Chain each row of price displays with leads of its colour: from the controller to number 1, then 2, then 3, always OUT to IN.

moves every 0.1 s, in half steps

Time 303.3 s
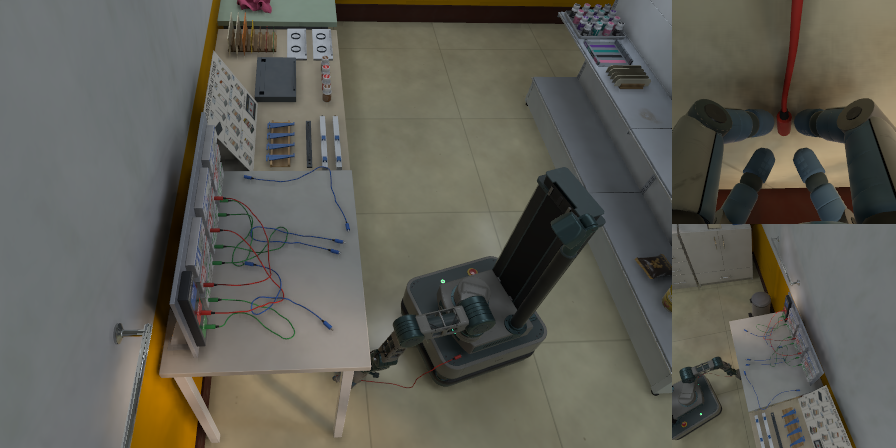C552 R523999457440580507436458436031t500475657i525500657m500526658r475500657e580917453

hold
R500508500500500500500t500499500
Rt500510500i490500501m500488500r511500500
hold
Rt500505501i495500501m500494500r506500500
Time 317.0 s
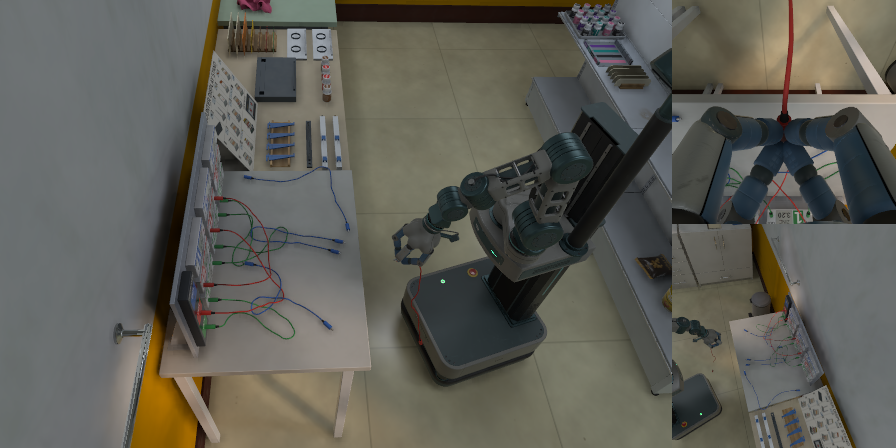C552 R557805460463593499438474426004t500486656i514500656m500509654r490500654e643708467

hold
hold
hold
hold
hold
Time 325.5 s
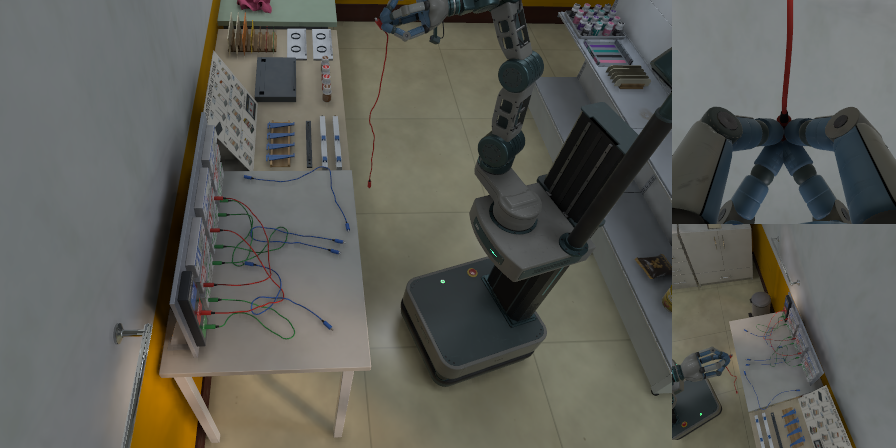C552 R535671551404517478504430429003t500486656i514500656m500508653r491500653e635708553

B531500500
B543500500
Rt500524484i464500472m500470476r530500475 B552500500
Rt500519488i471500479m500477483r524500482 B558500500
Rt500514492i478500486m500484489r517500489 B562500500
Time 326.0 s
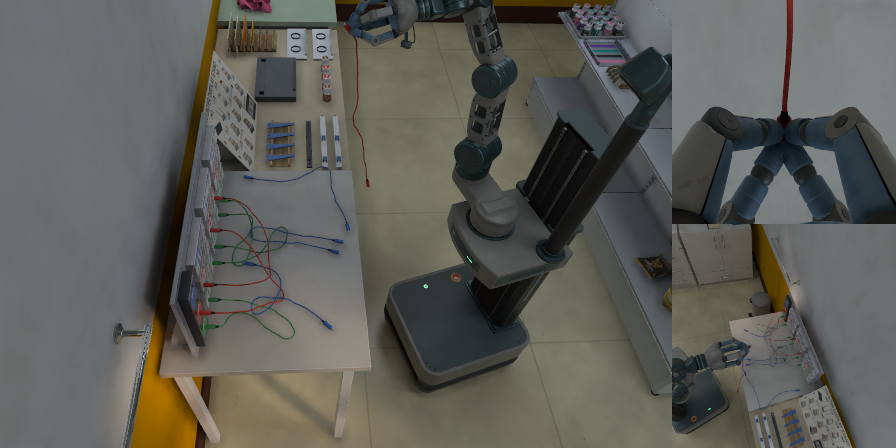C552 R512672543404517478504430429003t500486656i514500656m500508653r491500654e612708545

Rt500511494i482500489m500488492r513500492 B562500500
B560500500
Rm500487492 B554500500
B546500500
R504498501 B536500500
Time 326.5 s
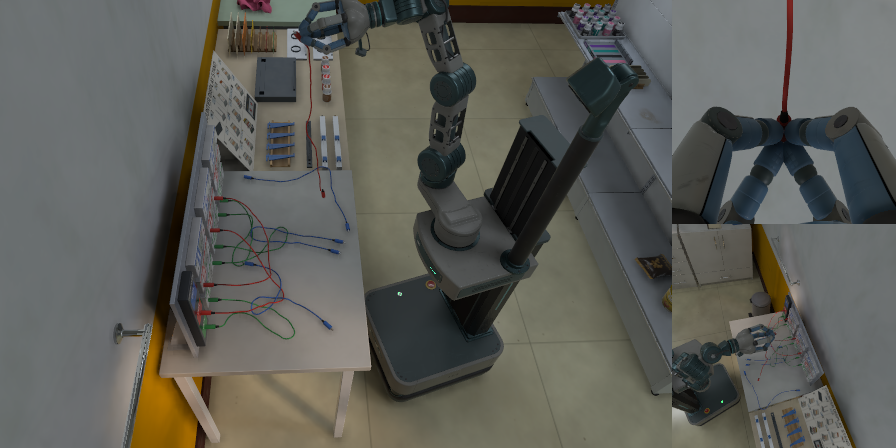C552 R482672533404518478504430429004t500486656i514500656m500509653r490500654e583708535

B525500500
B512500500
hold
hold
hold
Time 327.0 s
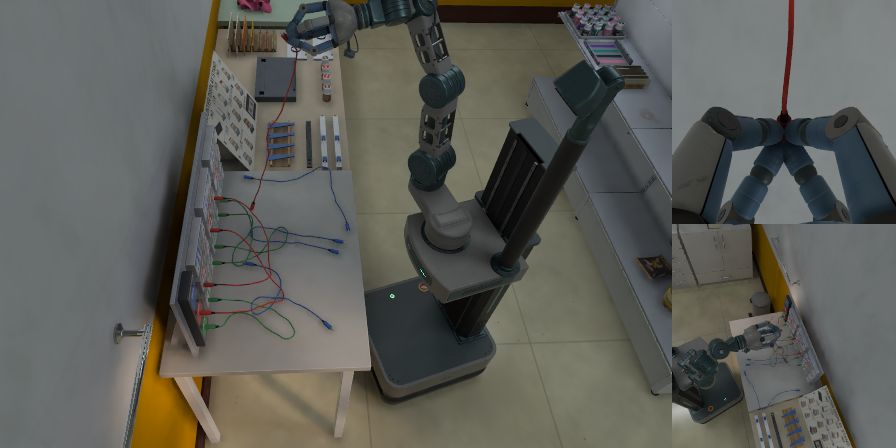C552 R477672531404517478504430429004t500486656i514500656m500509653r490500654e577708533

hold
hold
hold
hold
hold
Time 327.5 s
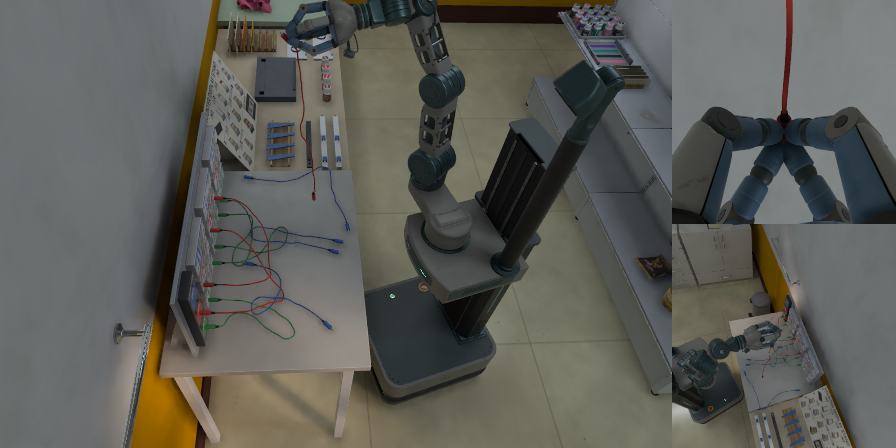C552 R477672531404517478504430429004t500486656i514500656m500509653r490500654e577708533

hold
hold
hold
hold
hold
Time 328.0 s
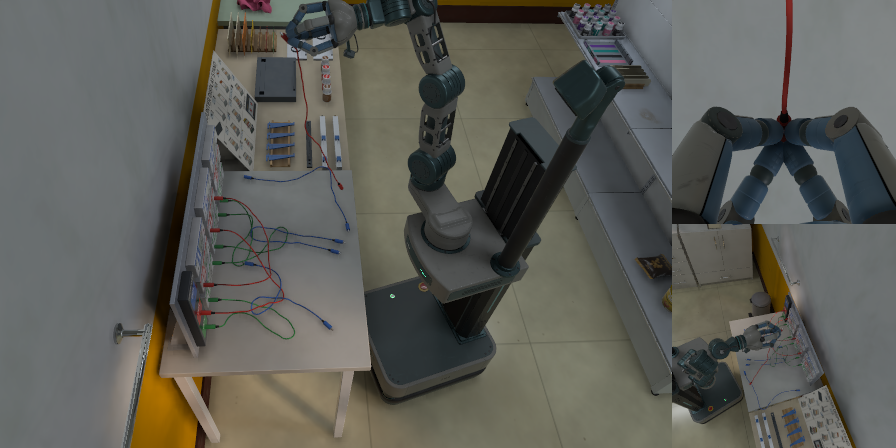C552 R477672531404517478504430429004t500486656i514500656m500509653r490500654e577708533

hold
hold
hold
hold
hold
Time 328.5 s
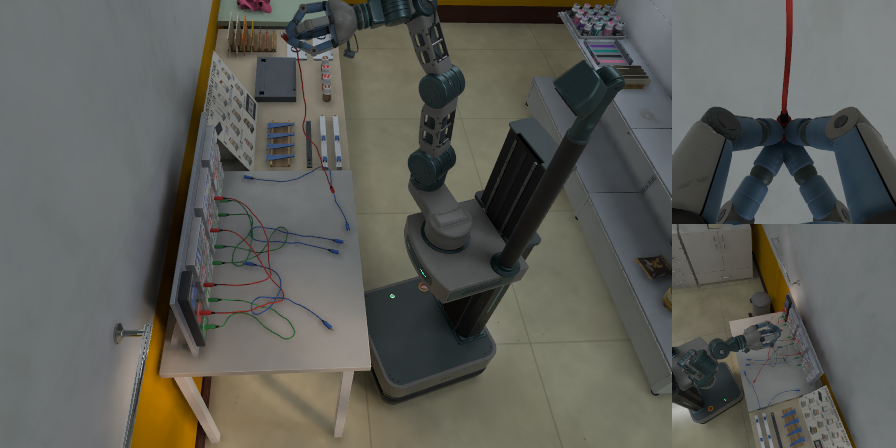C552 R477672531404517478504430429004t500486656i514500656m500509653r490500654e577708533

hold
hold
hold
hold
hold
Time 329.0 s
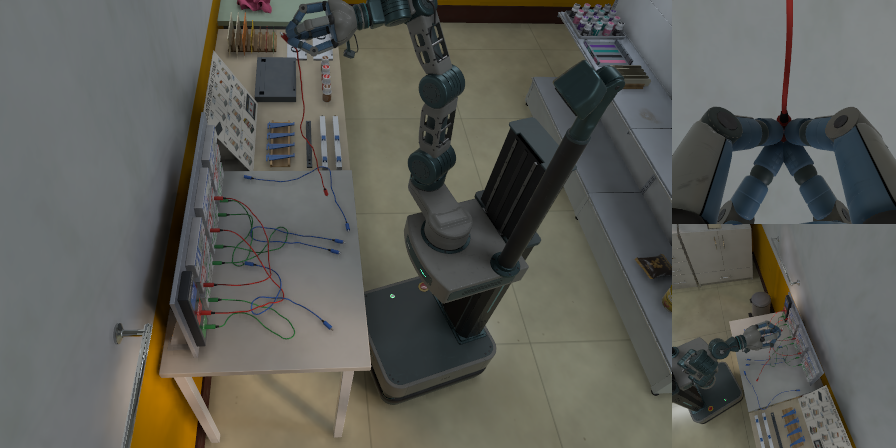C552 R477672531404517478504430429004t500486656i514500656m500509653r490500654e577708533

hold
hold
hold
hold
hold
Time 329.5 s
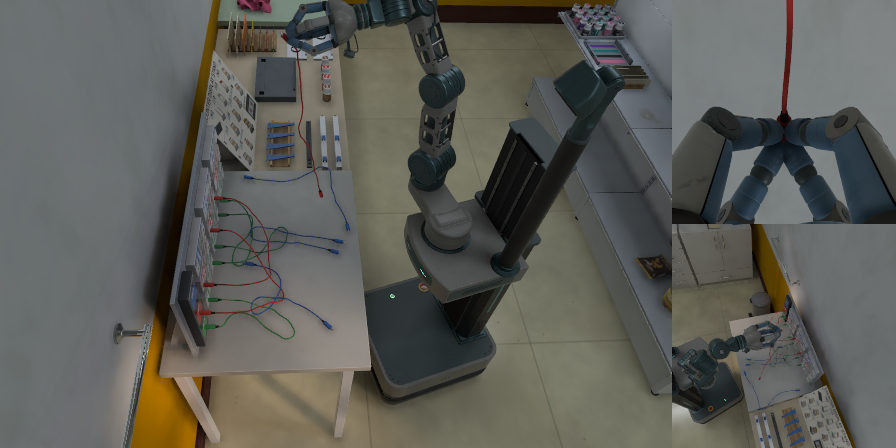C552 R477672531404517478504430429004t500486656i514500656m500509653r490500654e577708533

hold
hold
hold
hold
hold
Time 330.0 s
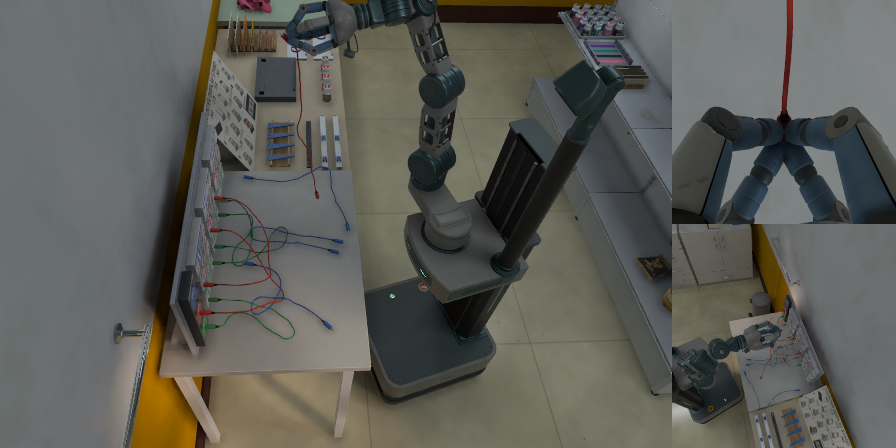C552 R477672531404517478504430429004t500486656i514500656m500509653r490500654e577708533

hold
hold
hold
hold
hold
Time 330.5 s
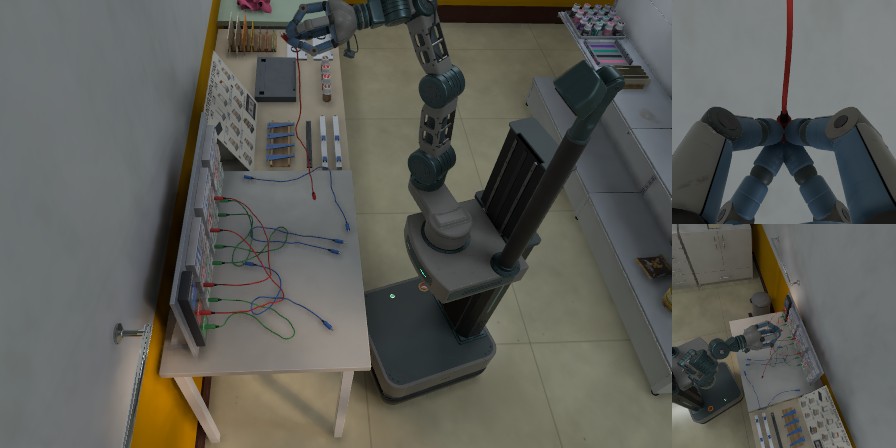C552 R477672531404517478504430429004t500486656i514500656m500509653r490500654e577708533

hold
hold
hold
hold
hold
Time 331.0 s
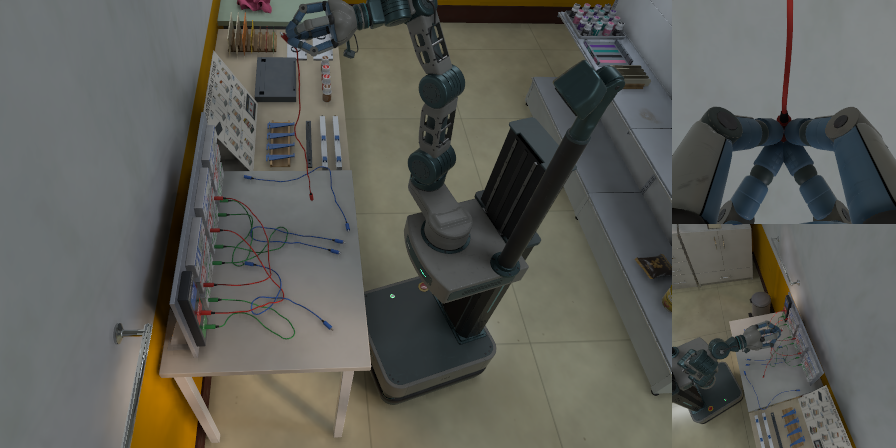C552 R477672531404517478504430429004t500486656i514500656m500509653r490500654e577708533

hold
hold
hold
hold
hold
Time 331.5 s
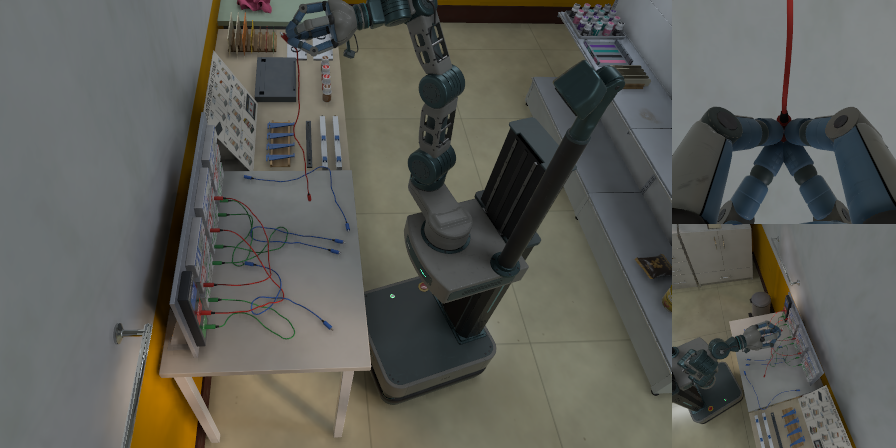C552 R477672531404517478504430429004t500486656i514500656m500509653r490500654e577708533

hold
hold
hold
hold
hold
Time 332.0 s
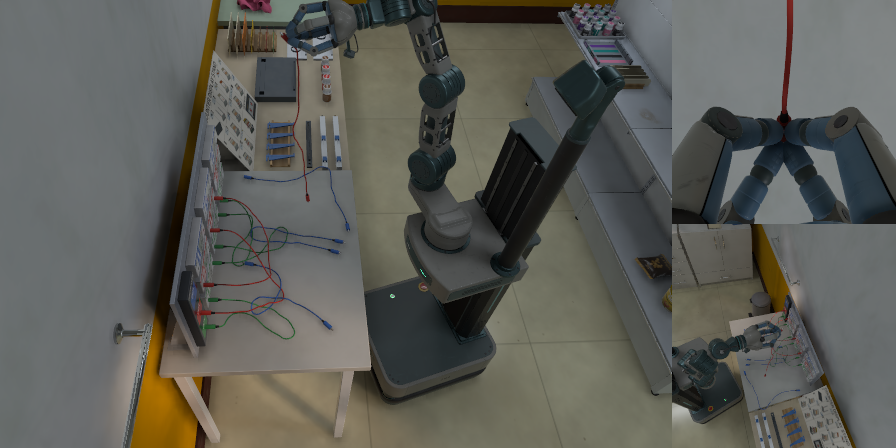C552 R477672531404517478504430429004t500486656i514500656m500509653r490500654e577708533

hold
hold
hold
hold
hold
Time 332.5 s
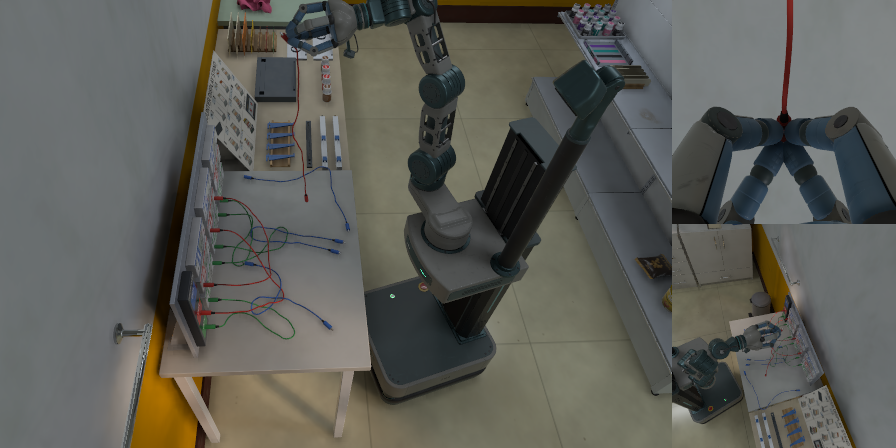C552 R477672531404517478504430429004t500486656i514500656m500509653r490500654e577708533

hold
hold
hold
hold
hold
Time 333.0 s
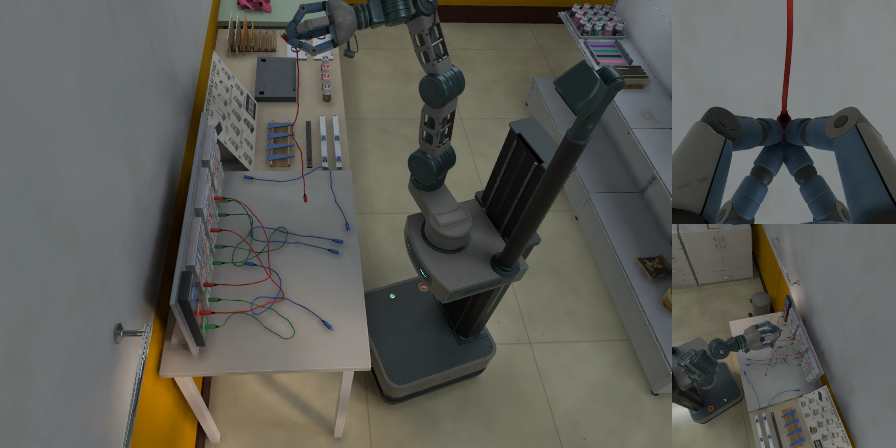C552 R477672531404517478504430429004t500486656i514500656m500509653r490500654e577708533

hold
hold
hold
hold
hold
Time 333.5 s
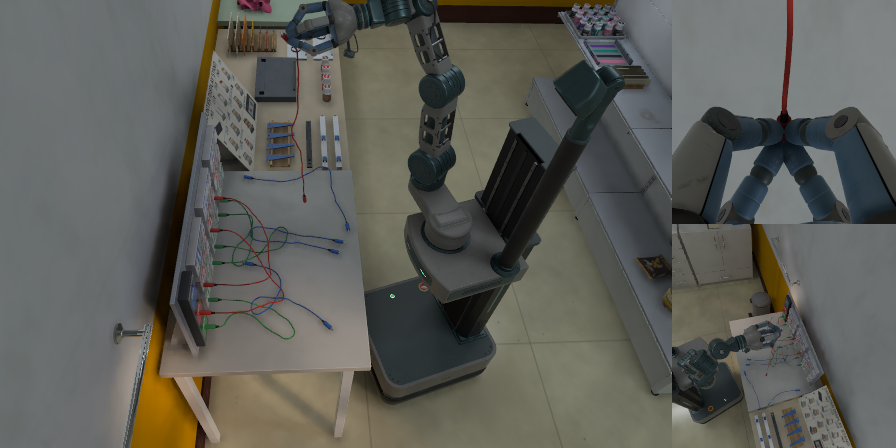C552 R477672531404517478504430429004t500486656i514500656m500509653r490500654e577708533

hold
hold
hold
hold
R500506502500500498500
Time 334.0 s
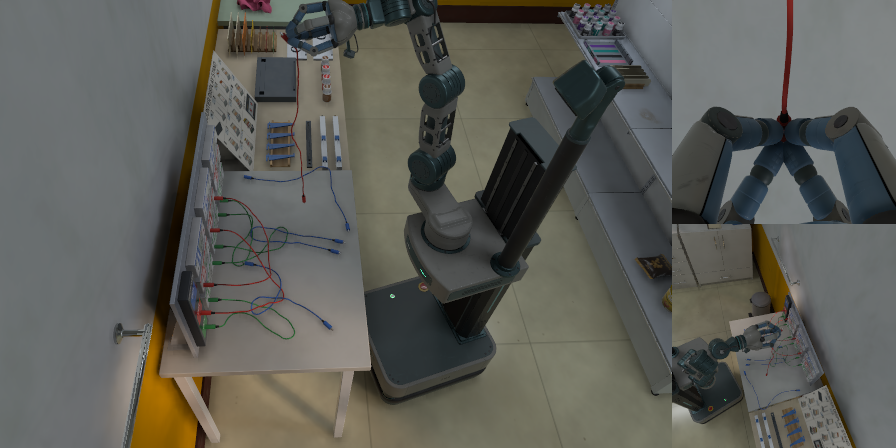C552 R477672531404517478504430429004t500486656i514500656m500509653r490500654e577708533

R499516504501500496500
R500530508501500494500e521498490
R500540510502500492500e525498489
R503552515503500488500
R501560516503500486500
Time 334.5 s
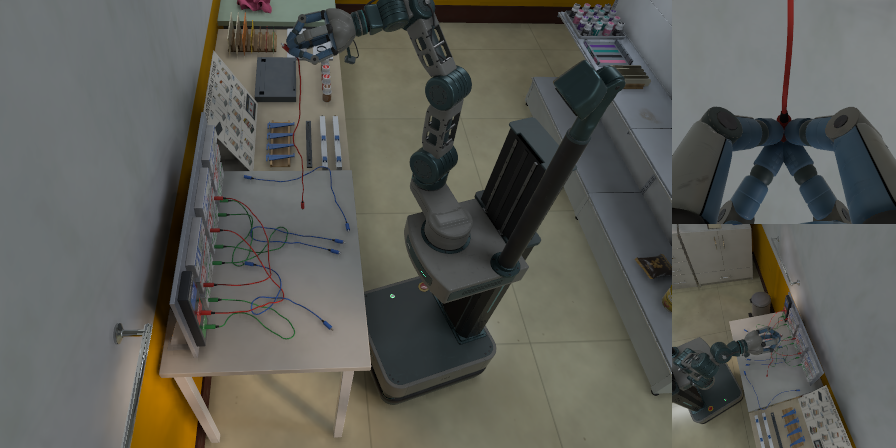C552 R477682534406525478499431428004t500486656i514500656m500509653r490500654e581707531

R499566516503500486500
R500568510505500487500t500514492i478500486m500483489r518500489
R502572498505502485500t500517490i474500483m500479486r522500485
R505576485504504482500t500520488i470500479m500475482r525500482
R507580467504504482500t500522486i466500475m500472478r529500478
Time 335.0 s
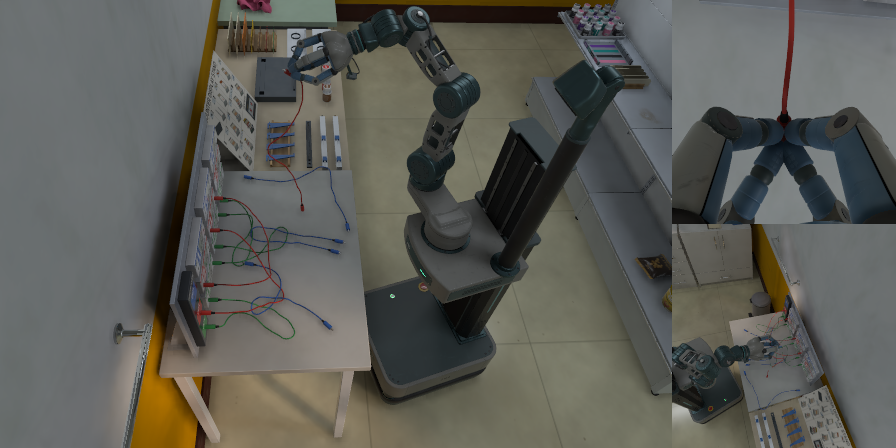C552 R477701533409537480489434425003t500486656i514500656m500508653r491500654e585707523

R510584455504506482500t500525483i463500471m500469474r532500474
R509586447504506480500t500526482i462500469m500468473r533500472
R510588445504506480500
R508588444502508480500
R504588442502508480500
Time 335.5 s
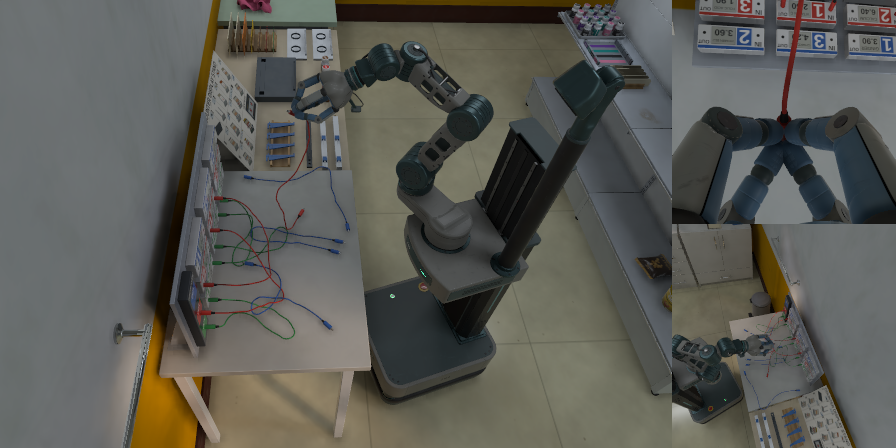C552 R479724520415551487475439425003t500486656i514500656m500508653r491500654e593712507

R499586436502506480500
R491586435502506480500
R484586431502508480500
R479584428504508482500
R477584428504506482500
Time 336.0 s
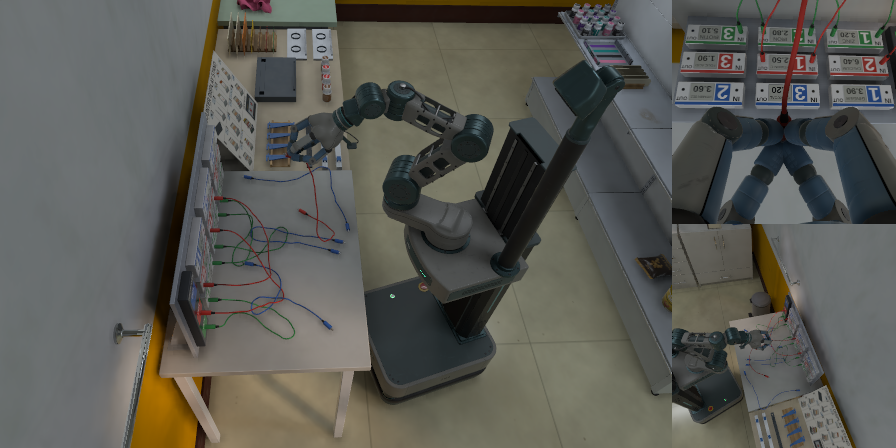C552 R476747502424565493461446425003t500486656i514500656m500508653r491500654e594718494

R474584429502506482500
R470582432501506484500
R463582435501506486500
R454580439501504488500
R445580443502502490500
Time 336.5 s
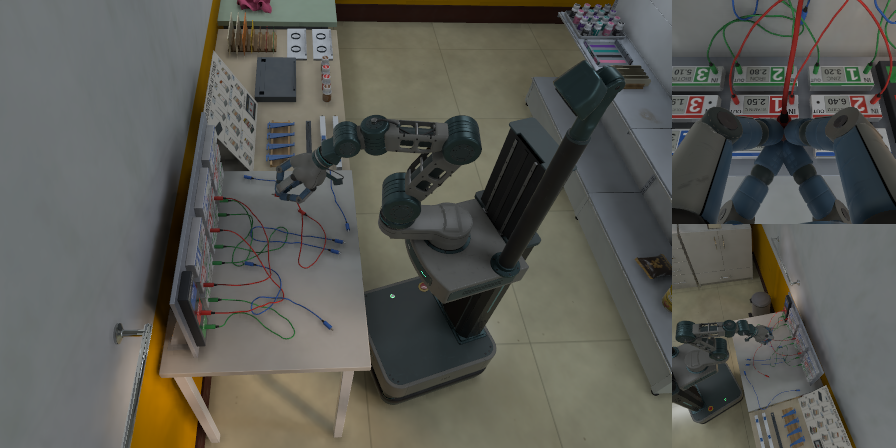C552 R467769486434575496451453427003t500486656i514500656m500508653r491500654e584714487

R438580446502500492500
R436580447499500494500
R435578449499500494500
R433576451499500494500
R432574455501500496500
